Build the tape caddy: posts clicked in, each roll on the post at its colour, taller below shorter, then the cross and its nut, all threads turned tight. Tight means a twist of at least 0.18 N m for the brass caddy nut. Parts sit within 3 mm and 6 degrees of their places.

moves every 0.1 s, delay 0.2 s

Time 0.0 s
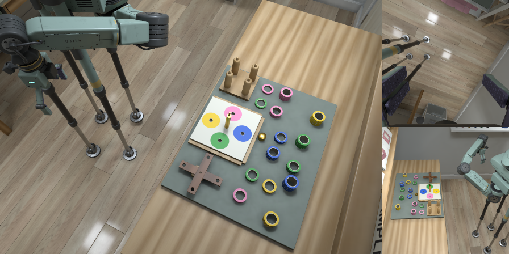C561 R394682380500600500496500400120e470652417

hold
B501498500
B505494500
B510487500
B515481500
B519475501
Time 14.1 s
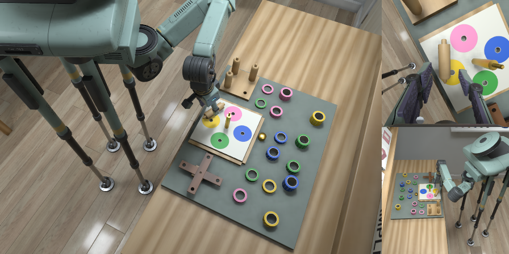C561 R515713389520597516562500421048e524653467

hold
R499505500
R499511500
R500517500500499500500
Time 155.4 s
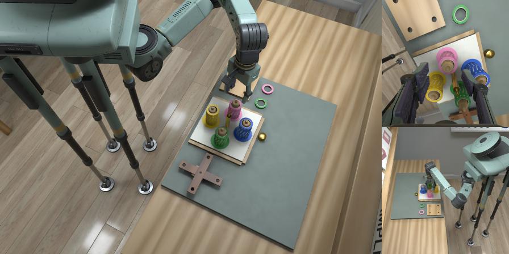C561 R541699395499600500560500420059e521663479

R525519510500520499500e498507506
R525523510500520499500e498507506
R525525511500519499500e498507506
R524525511500518499500e501511504
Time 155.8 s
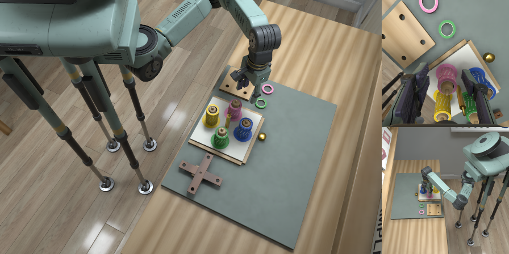C561 R552707400500600500534500406059e520666481

R524525511500519500500e504517503
R524525510500519500500e505521503
R521524509500517499500
R517520507500514499500
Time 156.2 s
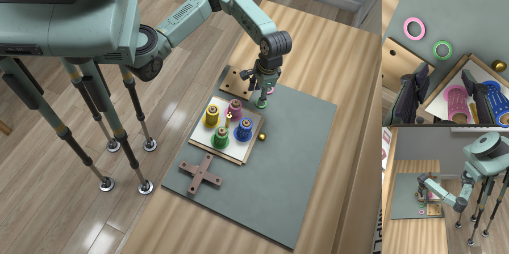C561 R561717404499600500510500401059e521673483

R510512504500508499500
R504504501500503500500
hold
hold
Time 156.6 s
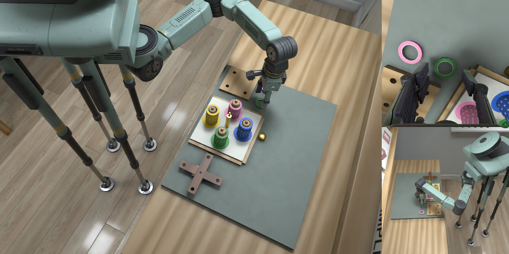C561 R566723406500600500497500400059e522678483

hold
hold
R500509500
R500517500
R500518500
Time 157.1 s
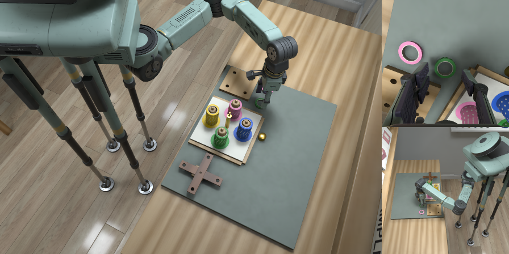C561 R566724405500600500497500400059e523678483

R500513500
R500507500
hold
hold
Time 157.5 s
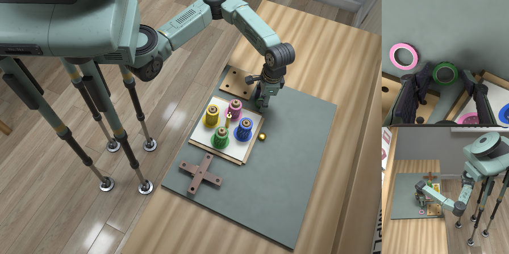C561 R566730406500600500497500400059e523681484

hold
R500500500500500500481
hold
hold
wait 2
